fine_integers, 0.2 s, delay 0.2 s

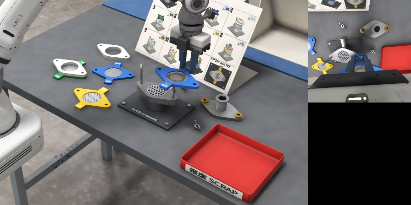R 486 -395 172, 0 1 -100, -6 -100 -1, 25. Base. Camera -645 -1010 978, 68 44 -59, 56 -83 2
48576,-39540,17202,-31323,961,32,2505,0,0,0

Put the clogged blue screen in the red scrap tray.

45336,-49127,13969,-31383,968,41,29,8,-1,1
